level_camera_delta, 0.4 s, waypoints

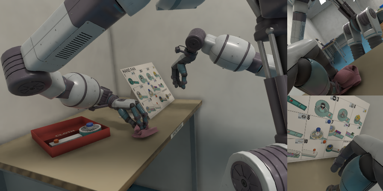R 176 198 1111, 0 100 1, -38 -1 92, 32, tips 22 32 153, 30 84 155, 6 84 154. L -42 328 881, 47 84 -28, -71 55 44, 0, tips 20 -48 153, 30 -65 155, 6 -64 154. Base. Camera 358, -2 21 98, 100 8 0

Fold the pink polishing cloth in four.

R500500500t500500500i500500500m500500500 L499502499500500501500t502492497i499504498m500498499 B500500500
